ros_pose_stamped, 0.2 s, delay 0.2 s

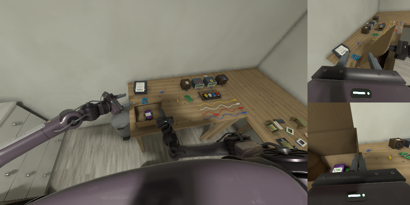R 505 -137 919, 100 1 -9, 1 -100 -1, 2. L 538 74 1054, 55 -74 -40, -84 -49 -25, 58. Base. Head -10 53. Camera 126 -12 1546, 59 -11 -80, -18 -98 0
right_pose: {position: {x: 0.5047, y: -0.1369, z: 0.9187}, orientation: {x: -0.740, y: 0.000, z: -0.673, w: 0.005}}
right_gripper: {position: 0.0022}
left_pose: {position: {x: 0.5378, y: 0.0743, z: 1.0537}, orientation: {x: 0.690, y: -0.472, z: 0.519, w: 0.178}}
left_gripper: {position: 0.0579}
base: {forward: 0.0000, left: 0.0000, turn_left: 0.000}
head: {pan: -0.179, tilt: 0.929}

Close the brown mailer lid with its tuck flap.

right_pose: {position: {x: 0.5050, y: -0.1361, z: 0.9174}, orientation: {x: -0.743, y: -0.001, z: -0.669, w: 0.007}}
right_gripper: {position: 0.0003}
left_pose: {position: {x: 0.5498, y: 0.0306, z: 1.0829}, orientation: {x: 0.636, y: -0.584, z: 0.454, w: 0.219}}
